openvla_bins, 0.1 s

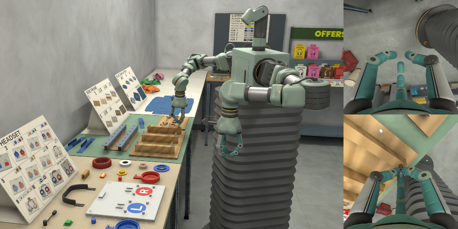R 45 38 2023, -2 96 29, 100 3 -4, 3, tips 0 -9 146, 9 5 146, -8 5 146. L 211 147 1301, -1 96 29, -20 -29 94, 21, tips 0 19 146, 16 -9 147, -16 -9 147. Base. Camera 702, 1 -96 -29

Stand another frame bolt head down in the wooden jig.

128 131 129 128 128 128 0 128 128 128 128 128 128 128 128 128 128 128 128 128 128 128 38 128 128 128 128 128 128 128 128 128 128 128 128
